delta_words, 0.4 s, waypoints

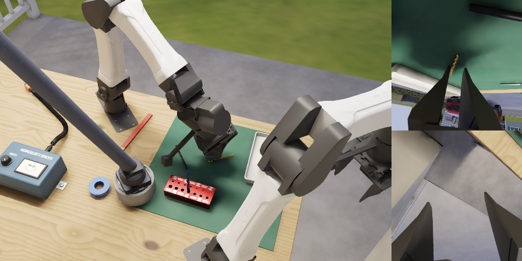R 323 703 454, -1 100 2, -48 -2 88, 75. L 37 801 615, 53 84 13, -31 4 95, 19. Camera 819, -1 75 66, 100 2 0

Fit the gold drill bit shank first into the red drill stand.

L left 1 down 4 away 1 tipaway 0
